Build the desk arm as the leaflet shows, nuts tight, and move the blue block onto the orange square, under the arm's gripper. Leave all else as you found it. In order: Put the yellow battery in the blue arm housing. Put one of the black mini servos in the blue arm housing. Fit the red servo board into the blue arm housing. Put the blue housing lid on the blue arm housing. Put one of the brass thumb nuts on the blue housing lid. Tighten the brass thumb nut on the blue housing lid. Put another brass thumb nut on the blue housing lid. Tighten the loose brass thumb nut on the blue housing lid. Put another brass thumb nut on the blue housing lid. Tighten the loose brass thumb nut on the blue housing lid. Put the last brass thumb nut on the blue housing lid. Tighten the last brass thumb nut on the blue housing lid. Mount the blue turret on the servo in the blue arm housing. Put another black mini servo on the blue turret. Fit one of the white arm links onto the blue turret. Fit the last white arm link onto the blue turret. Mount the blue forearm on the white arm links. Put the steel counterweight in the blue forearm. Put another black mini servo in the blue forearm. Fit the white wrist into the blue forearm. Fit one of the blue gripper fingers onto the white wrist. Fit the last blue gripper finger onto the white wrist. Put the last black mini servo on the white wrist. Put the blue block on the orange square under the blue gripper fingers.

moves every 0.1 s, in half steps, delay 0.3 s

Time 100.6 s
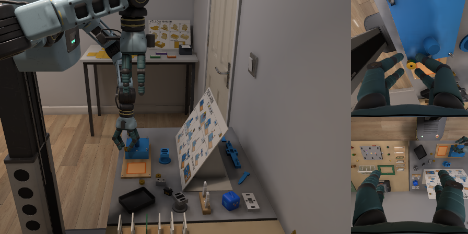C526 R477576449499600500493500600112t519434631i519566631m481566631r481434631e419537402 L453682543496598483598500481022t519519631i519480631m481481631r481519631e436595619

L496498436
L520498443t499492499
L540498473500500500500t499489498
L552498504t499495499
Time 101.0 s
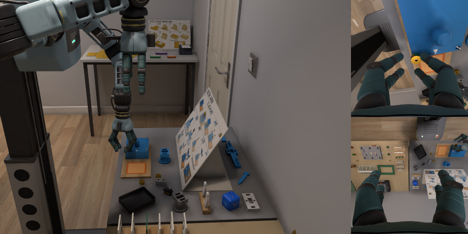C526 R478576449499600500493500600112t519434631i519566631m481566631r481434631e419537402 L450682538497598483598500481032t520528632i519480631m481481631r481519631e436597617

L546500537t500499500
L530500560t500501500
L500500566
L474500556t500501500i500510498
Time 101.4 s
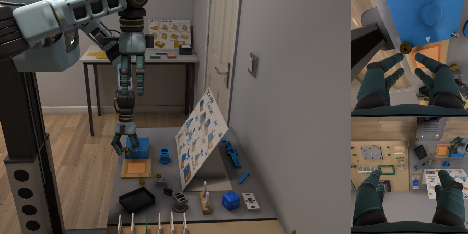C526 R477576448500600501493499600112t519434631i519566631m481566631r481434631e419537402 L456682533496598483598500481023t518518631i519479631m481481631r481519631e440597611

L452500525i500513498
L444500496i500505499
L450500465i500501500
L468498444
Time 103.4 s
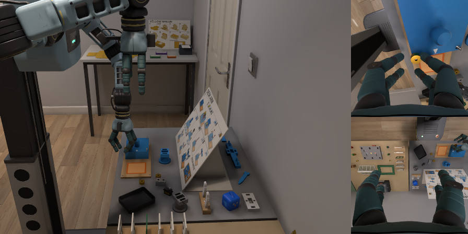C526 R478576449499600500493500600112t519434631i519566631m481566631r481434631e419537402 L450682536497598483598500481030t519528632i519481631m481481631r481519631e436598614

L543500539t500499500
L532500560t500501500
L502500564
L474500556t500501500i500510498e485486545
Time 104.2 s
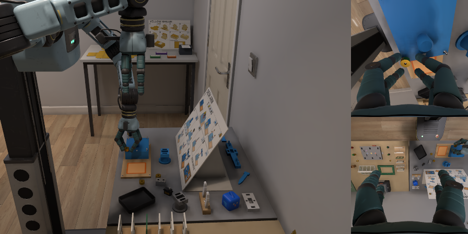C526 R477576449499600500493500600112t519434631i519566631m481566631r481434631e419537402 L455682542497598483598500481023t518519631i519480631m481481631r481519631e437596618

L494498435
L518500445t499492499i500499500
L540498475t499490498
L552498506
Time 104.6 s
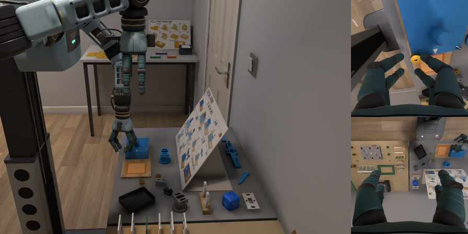C526 R478576449499600500493500600112t519434631i519566631m481566631r481434631e419537402 L450682538498599483598499481031t520528632i519481631m481481631r481519631e436597617

L545500539t500499500
L530500560t500501500
L500500566
L474500554t500501500i500510498
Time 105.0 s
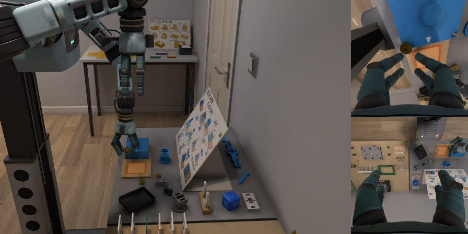C526 R477576448500600500493500600112t519434631i519566631m481566631r481434631e419537402 L456682534496598483598500481023t518518631i519479631m481481631r481519631e439598611

L461500519i500513498
L461500487i500505499
L480500471i500501500
L498498470
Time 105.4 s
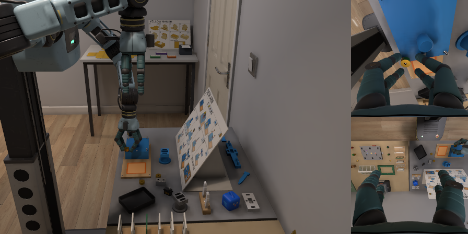C526 R477576449499600500493500600112t519434631i519566631m481566631r481434631e419537402 L455682542497598483598500481023t518519631i519480631m481481631r481519631e436596618

L505498480
Lt500499500
Li500499500
hold
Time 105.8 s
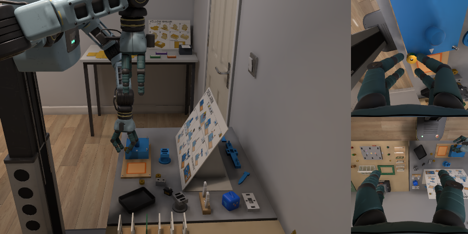C526 R477576448499600500493500600112t519434631i519566631m481566631r481434631e419537402 L453682538497598483598500481023t519521631i519481631m481481631r481519631e436597616

hold
hold
Lt500495500i500505500m500505500r500495500
hold
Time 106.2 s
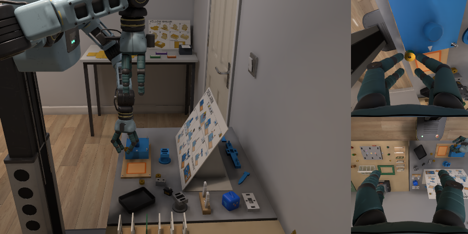C526 R477576449499600500493500600112t519434631i519566631m481566631r481434631e419537402 L453682537497598483598500481023t519520631i519480631m481481631r481519631e437598615

L498500502t500495500m500505500r500495500
Lt500501500i500499500m500505500r500495500
Lm500505500r500495500
Lm500505500r500495500
Lm500505500r500495500
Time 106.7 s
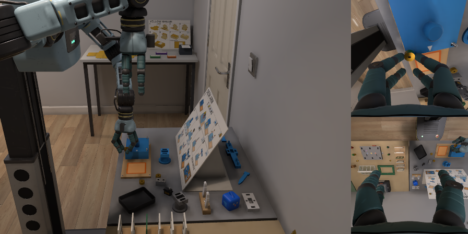C526 R477576448499600500493500600112t519434631i519566631m481566631r481434631e419537402 L453682537497598483598500481018t519517632i519482632m481486631r481515631e437598615

Lm500505500r500495500
Lm500505500r500495500
Lt500494498i500509497m500507497r500493497
Lt500483493i500525489m500522487r500478487
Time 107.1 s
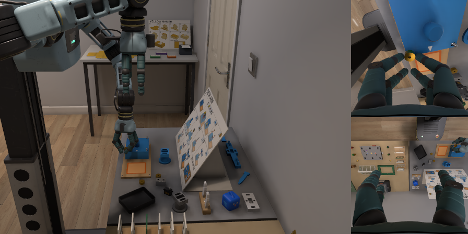C526 R477576448499600500493500600112t519434631i519566631m481566631r481434631e419537402 L453682537497598483598500481021t519519631i519482631m481491631r481509631e437598615

Lt500475487i500536479m500533475r500467475
Lt500476487i500535478r500468475
Lt500476488r500468476
hold
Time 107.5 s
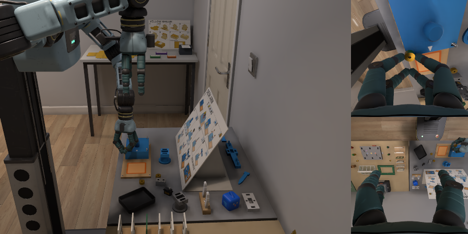C526 R477576448499600500493500600112t519434631i519566631m481566631r481434631e419537402 L453682537497598483598500481016t519516631i519484631m481494630r481506631e437598615

hold
Li500535478
hold
Lt500476487i500536476m500533474r500467474
Lt500474486i500539474m500535471r500465471
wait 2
L496498502500508500500e510492499
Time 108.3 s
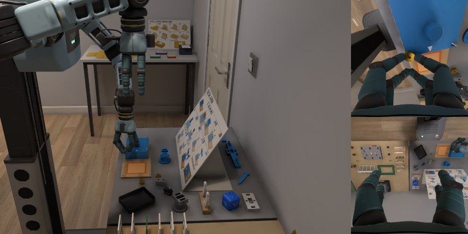C526 R477576448499600500493500600112t519434631i519566631m481566631r481434631e419537402 L453682537497598483598500481014t519515630i519485630m481495630r481505630e437598615

L494498504500524500500
L494498504500538498500
L492498503500548498500
L492498505500552500500
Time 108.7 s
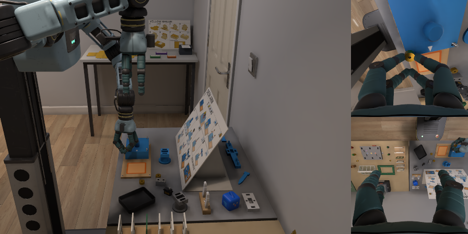C526 R477576449499600500493500600112t519434631i519566631m481566631r481434631e419537402 L453682537496598483597500477013t519515630i519485630m481495630r481505630e438597615

L492498505500554500500
L492498505500554500500
L492498505500554500500
L493498508500552500500
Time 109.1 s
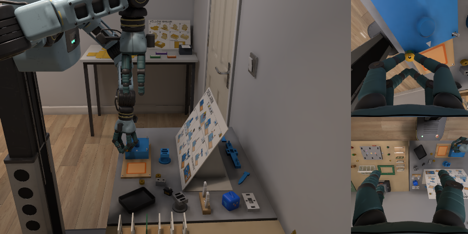C526 R477576449499600500493500600112t519434631i519566631m481566631r481434631e419537402 L452682538492598484588500452013t519515630i519485630m481495630r481505630e441595614

L493498508500552500500
L493498508500552498500
L493498508500554498500
L493498508500554498500
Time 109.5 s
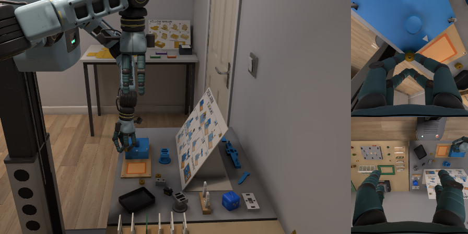C526 R477576448499600500493500600112t519434631i519566631m481566631r481434631e419537402 L451682539488598487571500429013t519515630i519485630m481495630r481505630e443593612

L495498508500554500500
L495498508500554500500
L495498508500554500500
L495498508500552500500
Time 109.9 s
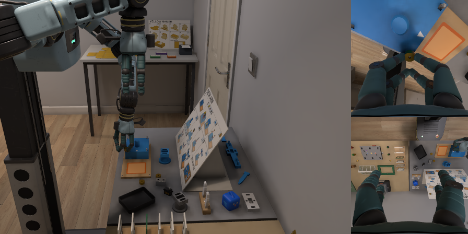C526 R477576449499600500493500600112t519434631i519566631m481566631r481434631e419537402 L450682540485599492548500412013t519515630i519485630m481495630r481505630e446592611

L497498510500552500500
L497498510500552500500
L497498510500554500500
L497498508500554498500
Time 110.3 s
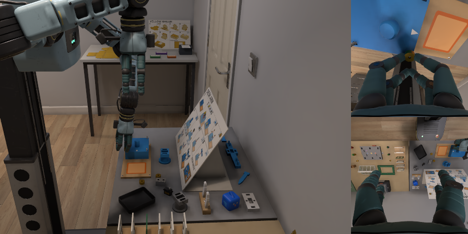C526 R477576449499600500493500600112t519434631i519566631m481566631r481434631e419537402 L450682541483598496524500403013t519515630i519485630m481495630r481505630e448591609

L499498508500554498500
L499498508500554500500
L499498508500552500500i500539473
L499498508500554500500
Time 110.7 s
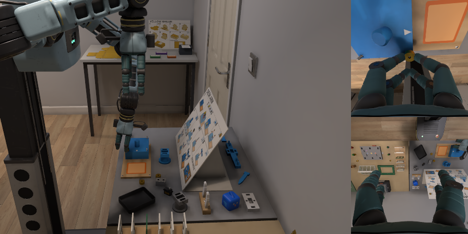C526 R477576448499600500493500600112t519434631i519566631m481566631r481434631e419537402 L450682542483598501496500400013t519515630i519485630m481495630r481505630e450589607

L501498508500554500500
L501498508500554500500
L501498508500554500500
L501498508500554500500
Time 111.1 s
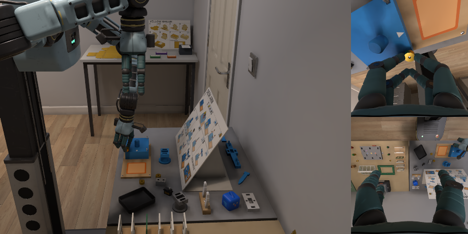C526 R477576449499600500493500600112t519434631i519566631m481566631r481434631e419537402 L450682543484598506464500407013t519515630i519485630m481495630r481505630e453587604

L503498508500554500500
L502498506500548500500e515484485
L502498504498538500500
L502498504498528500500
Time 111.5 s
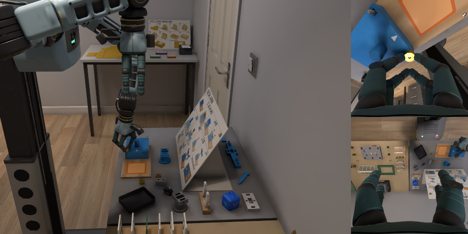C526 R477576449499600500493500600112t519434631i519566631m481566631r481434631e419537402 L451682544486598511439500420013t519515630i519485630m481495630r481505630e454585602

L500498504500522500500
L500498502500518500500
L500498502500518498500
L500498502500518500500
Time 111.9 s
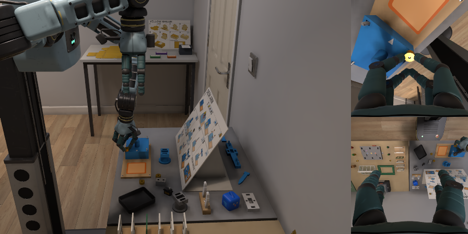C526 R477576449499600500493500600112t519434631i519566631m481566631r481434631e419537402 L451682545488598513426500433013t519515630i519485630m481495630r481505630e456584600

L500498502500520500500t499475487i501539472
L500498502500520500500
L500498502498520500500
L498500502500498500500
